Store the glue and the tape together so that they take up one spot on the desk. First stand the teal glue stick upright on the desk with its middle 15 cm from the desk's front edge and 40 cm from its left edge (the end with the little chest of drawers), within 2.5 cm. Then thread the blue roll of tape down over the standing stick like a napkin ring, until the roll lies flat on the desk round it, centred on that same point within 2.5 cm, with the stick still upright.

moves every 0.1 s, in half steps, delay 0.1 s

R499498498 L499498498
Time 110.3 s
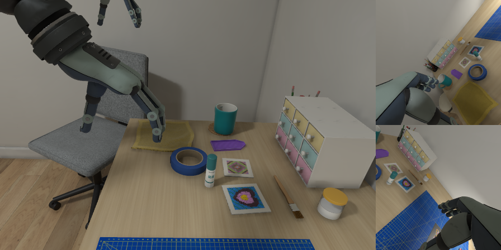C527 R481540325500600500600500503080t513490603i518589604m503590605r489590602e413477274 L455519431500600500400500497081t513510603i518411604m503411605r489410602e398472380

L507506492t500497501i500503501m500504500r500504500
L519518482500502500500t500493501i500507501m500507500r500507500e502502493
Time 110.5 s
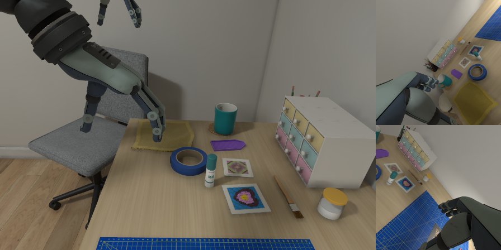C527 R481540325500600500600500503080t513490603i518589604m503590605r489590602e413477274 L456519431500600499400500497081t513510603i518411604m503411605r489410602e398472380

L537534466500506500500t500490501i500510501m500510500r500510500e510506487
L553546454502510499500t500489500i500511500m500511500r500511500
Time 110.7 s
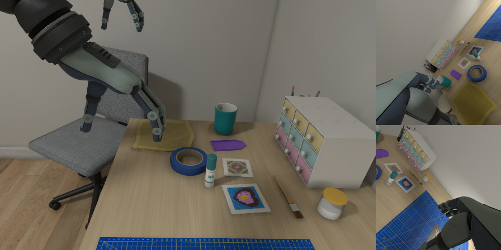C527 R481540325500600500600500503080t513490603i518589604m503590605r489590602e413477274 L460523427500600499400500499074t513504605i518418606m503417605r490416602e399472378

L565554446502512499500t500489500i500510500m500512500r500511500
R499500498 L568560444500512500500t500499500i500501500m500501500r500506500
